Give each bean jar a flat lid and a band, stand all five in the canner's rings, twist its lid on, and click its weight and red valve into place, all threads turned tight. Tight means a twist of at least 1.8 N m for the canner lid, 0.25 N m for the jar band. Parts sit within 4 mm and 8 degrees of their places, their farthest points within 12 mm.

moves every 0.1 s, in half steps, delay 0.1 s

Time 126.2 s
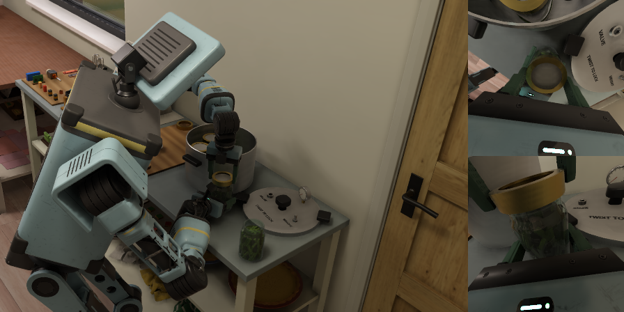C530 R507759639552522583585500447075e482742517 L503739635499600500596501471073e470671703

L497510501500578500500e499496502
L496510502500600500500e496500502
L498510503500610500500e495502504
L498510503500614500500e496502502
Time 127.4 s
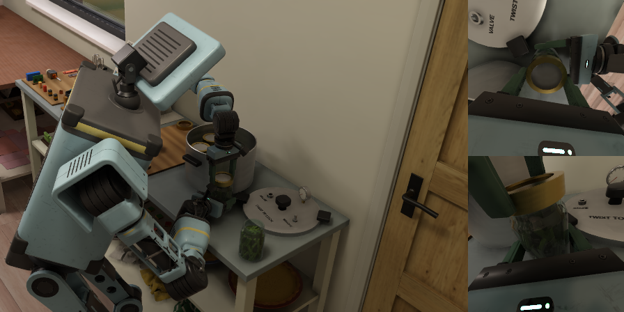C530 R507759639552522583585500447075e482742517 L503739636499600499416499446073e468669704

L505508503504614498500
L505506503504614498500
L505506503504614498500e504498498
L504506500502614497500
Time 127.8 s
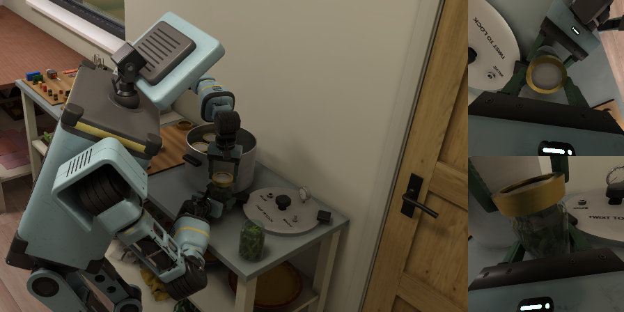C530 R507759639552522583585500447075e481742517 L503739636499600499404499526073e469669703

L504506500501614498500
L504506500501614498500e505498496
L504506498501612498500
L504506498501612498500
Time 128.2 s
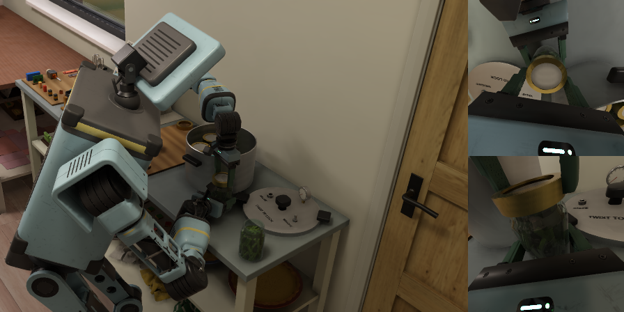C530 R507759639552522583585500447075e482742517 L504740636499600500455500589073e470668703

L504506498501614498500e502498497
L502506497501610498500
L501506498501590498500
L501506498501566498510
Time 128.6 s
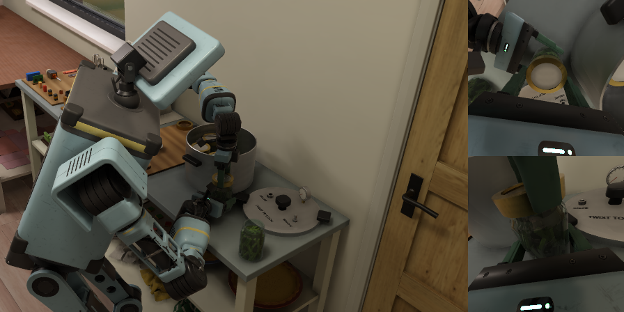C530 R507759639552522583585500447075e481742517 L504740635499600500533500594073e470668702

L502504501501536498500
hold
L500500500500502500500
L500500500500496500500
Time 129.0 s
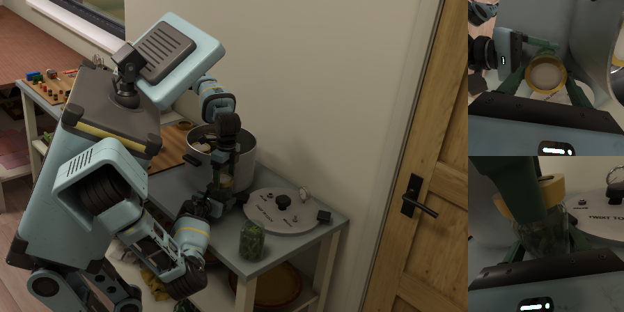C530 R507759639552522583585500447075e481742517 L504740635500600500553500585083e470669702

L499500502500472500500e500494500
L498500503500442500500
L496500502500418500500
L496498502498406499500e496500502
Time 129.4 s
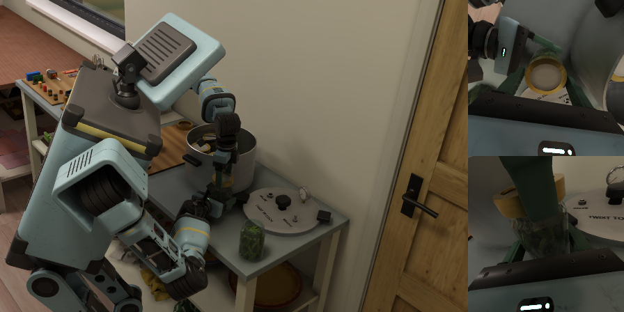C530 R507759639552522583585500447075e482742517 L504740636500600500526500596083e470668702

L497500501498400499500
L497500501500400500500
L498500499499400502500e500500500
L498500499499400502500
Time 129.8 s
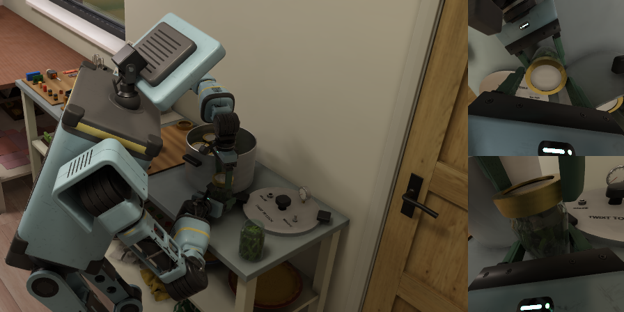C530 R507759639552522583585500447075e482743517 L503740636500600500455500589083e470669703

L500500500500398500500
L500502500498398499500e500502500
L500500500498400499500
L499500502500400500500
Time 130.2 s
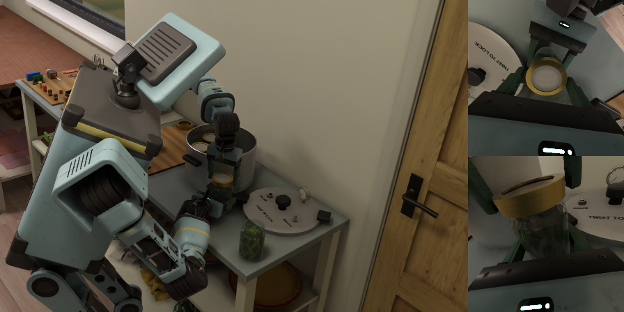C530 R507759639552522583585500447075e482742517 L503740636500600500406500534083e470669703

L500500500499398502500e500500500
L500500500497398501500
L500500500498400499500
L500502500500402500500e503502499
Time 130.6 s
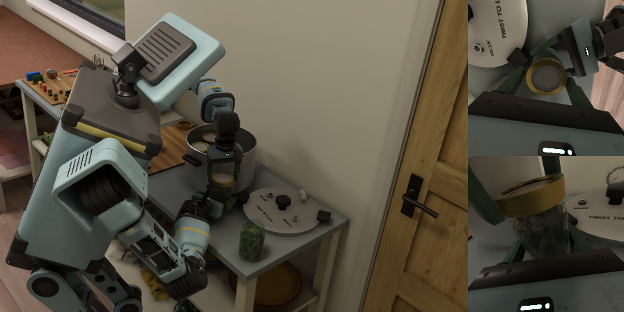C530 R507759639552522583585500447075e482742517 L503740636500600500408500460083e469669703

L500500500500416500500
L500500500500436500481
L500498500500464500500
hold
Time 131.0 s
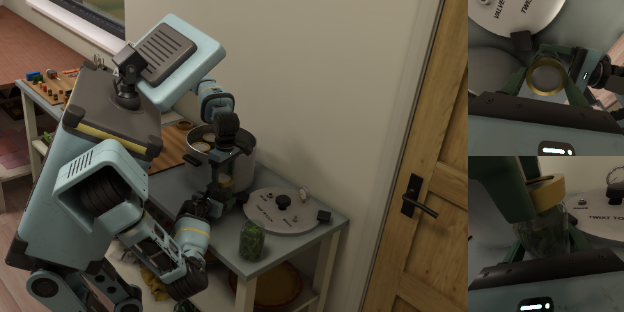C530 R507759639552522583585500447075e482743517 L503740636500600500443500418073e470670703

L502500501500498500500
hold
hold
L500500500500528500500
L500502500500560500500e498494499
